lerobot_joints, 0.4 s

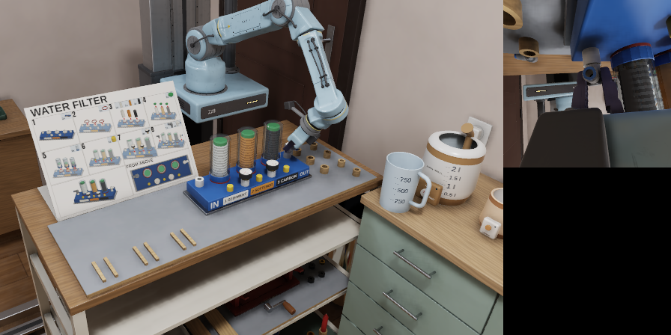R joints -14 58 -15 81 -27 88 -51, 564 4 891, -52 -27 -81, 46 -89 -1, 18. Torso joints 568. Base. Camera 1550 -889 1584, -69 52 -51, 58 81 5
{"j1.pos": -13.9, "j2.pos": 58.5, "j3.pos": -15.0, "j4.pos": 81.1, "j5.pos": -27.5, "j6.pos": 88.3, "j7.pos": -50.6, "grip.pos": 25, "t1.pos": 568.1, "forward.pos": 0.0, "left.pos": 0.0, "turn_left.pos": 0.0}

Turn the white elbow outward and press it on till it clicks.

{"j1.pos": -17.7, "j2.pos": 54.9, "j3.pos": -13.9, "j4.pos": 89.3, "j5.pos": -35.3, "j6.pos": 74.6, "j7.pos": -57.1, "grip.pos": 0, "t1.pos": 568.1, "forward.pos": 0.0, "left.pos": -0.1, "turn_left.pos": 0.0}
